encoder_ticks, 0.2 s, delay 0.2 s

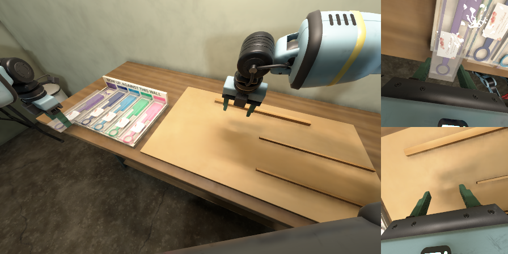R joints 145 40 -112 105 -91 79 -86, 558 -224 110, 23 -14 -96, -51 -86 0, 70. L joints 126 37 -107 40 104 -82 -29, 668 444 35, 0 -1 -100, -52 -86 1, 62. Torso joints 321. Base. Head -8 49. Camera 218 -11 439, 65 -9 -75, -14 -99 0
3695,2501,768,3242,1012,2947,1071,70,3478,2465,829,2506,3228,1114,1719,62,321,0,0,2048,1956,2605

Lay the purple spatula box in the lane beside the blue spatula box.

3695,2501,768,3242,1011,2947,1071,70,3475,2465,830,2506,3227,1117,1720,72,321,0,0,2048,1956,2605
